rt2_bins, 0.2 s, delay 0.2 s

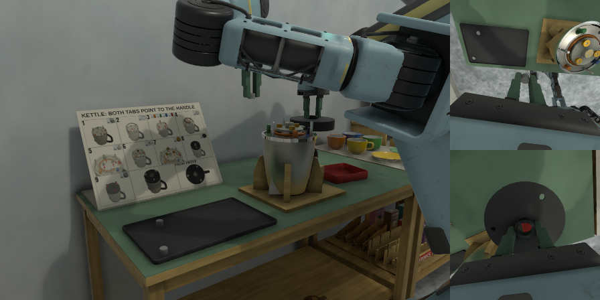R 547 -280 214, 0 -1 -100, -36 -93 1, 41. L 438 190 327, -1 -1 -100, -31 -95 1, 17. Base. Camera -159 874 395, 69 -68 -23, -70 -71 0

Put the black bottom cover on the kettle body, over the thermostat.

0 118 156 148 128 128 137 183 128 128 128 128 128 128 230 128 128 128
